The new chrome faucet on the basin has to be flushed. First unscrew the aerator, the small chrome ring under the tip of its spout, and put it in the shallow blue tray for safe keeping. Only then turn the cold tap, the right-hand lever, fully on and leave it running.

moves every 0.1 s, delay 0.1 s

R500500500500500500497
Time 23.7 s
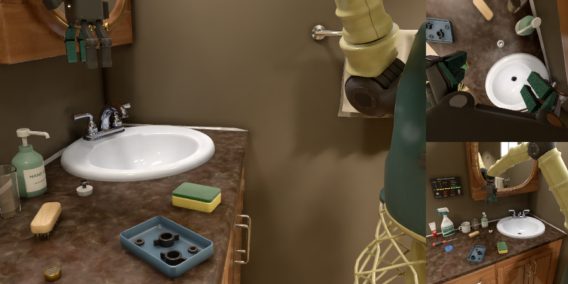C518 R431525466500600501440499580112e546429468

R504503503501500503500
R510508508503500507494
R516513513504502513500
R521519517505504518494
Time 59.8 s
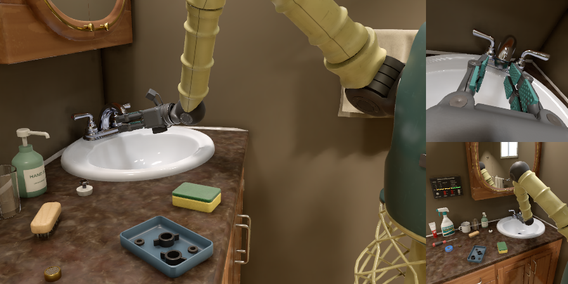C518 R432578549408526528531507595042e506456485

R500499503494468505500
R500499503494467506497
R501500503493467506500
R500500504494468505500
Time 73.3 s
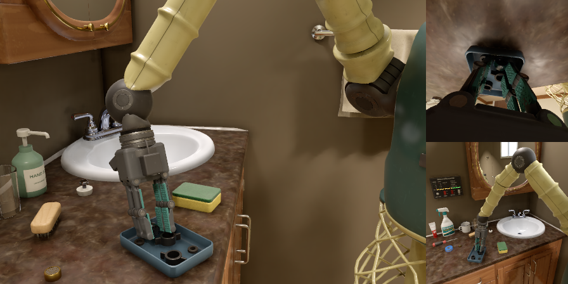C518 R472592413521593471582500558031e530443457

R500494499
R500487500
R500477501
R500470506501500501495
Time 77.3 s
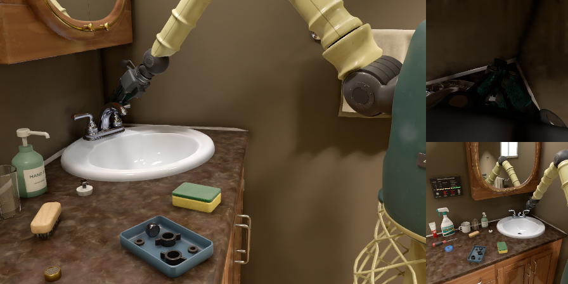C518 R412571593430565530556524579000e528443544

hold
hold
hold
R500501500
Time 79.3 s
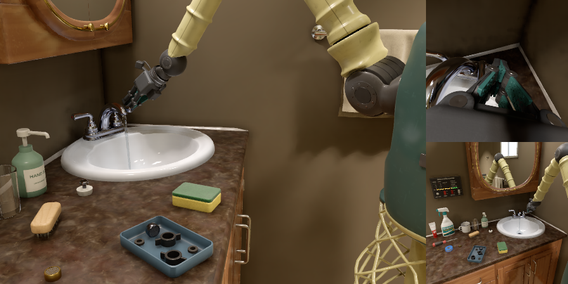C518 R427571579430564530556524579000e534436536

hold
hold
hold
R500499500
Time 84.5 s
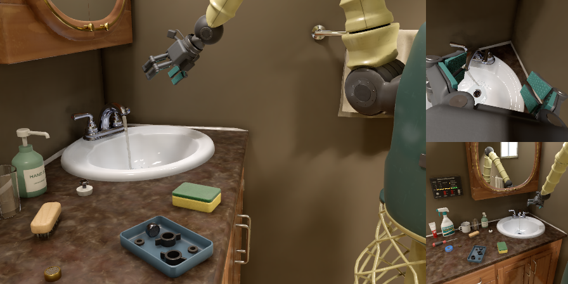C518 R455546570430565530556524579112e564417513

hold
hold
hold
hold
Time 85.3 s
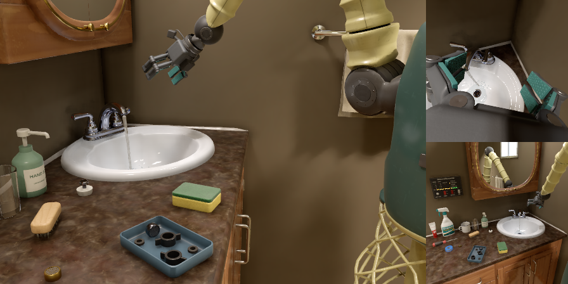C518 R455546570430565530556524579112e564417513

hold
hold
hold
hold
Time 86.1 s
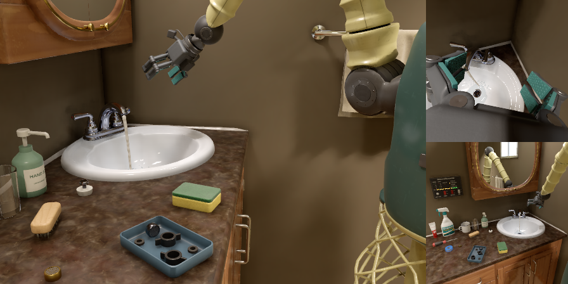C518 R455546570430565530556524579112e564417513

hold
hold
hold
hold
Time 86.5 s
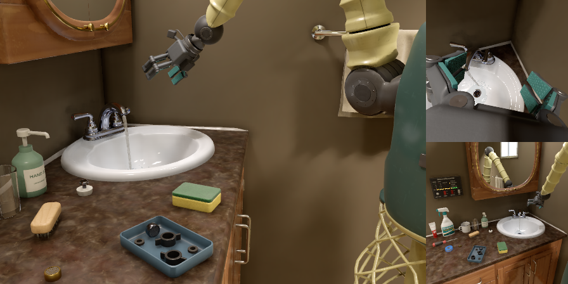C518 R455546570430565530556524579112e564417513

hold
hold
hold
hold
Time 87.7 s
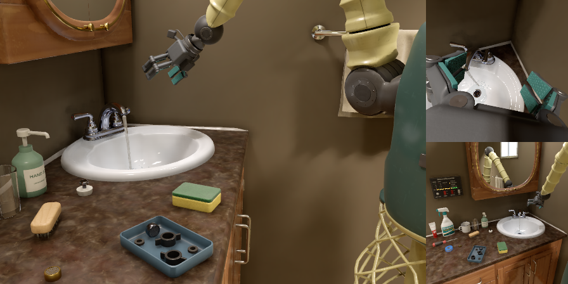C518 R455546570430565530556524579112e564417513

hold
hold
hold
hold
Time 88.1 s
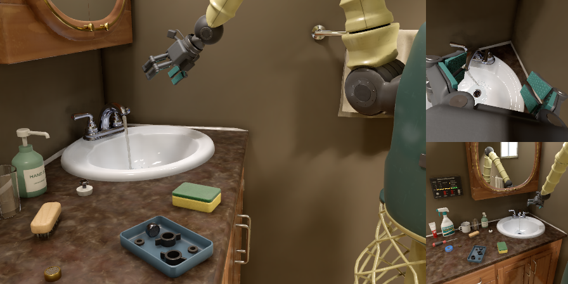C518 R455546570430565530556524579112e564417513

hold
hold
hold
hold
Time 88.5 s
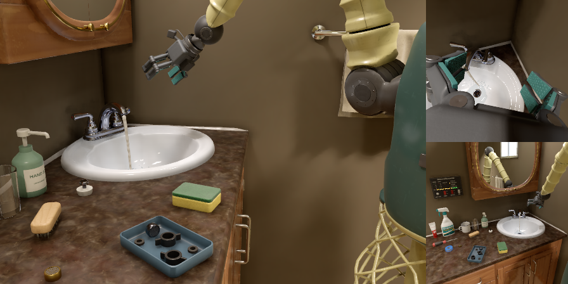C518 R455546570430565530556524579112e564417513

hold
hold
hold
hold
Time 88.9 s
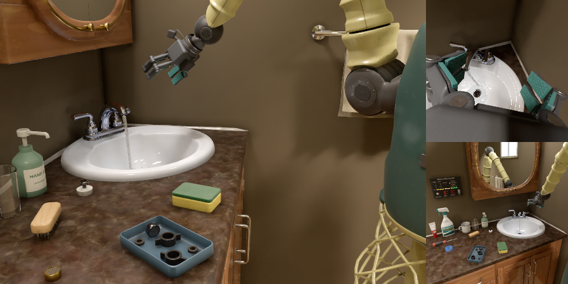C518 R455546570430565530556524579112e564417513

hold
hold
hold
hold
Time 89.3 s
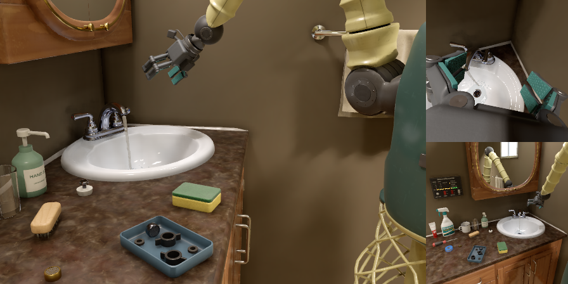C518 R455546570430565530556524579112e564417513

hold
hold
hold
hold
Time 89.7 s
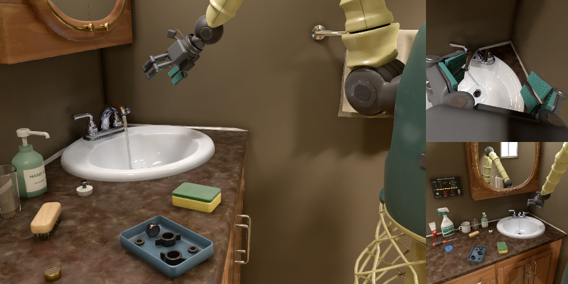C518 R455546570430565530556524579112e564417513

hold
hold
hold
hold
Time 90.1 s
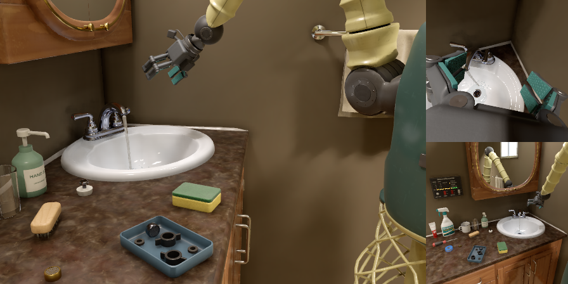C518 R455546570430565530556524579112e564417513

hold
hold
hold
hold
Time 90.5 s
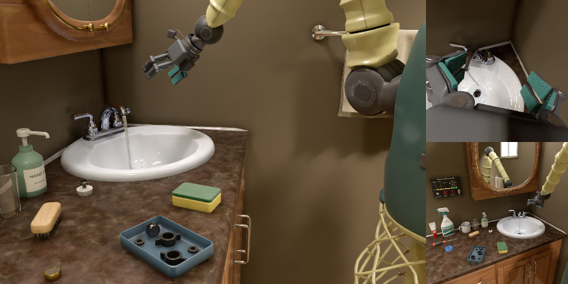C518 R455546570430565530556524579112e564417513

done
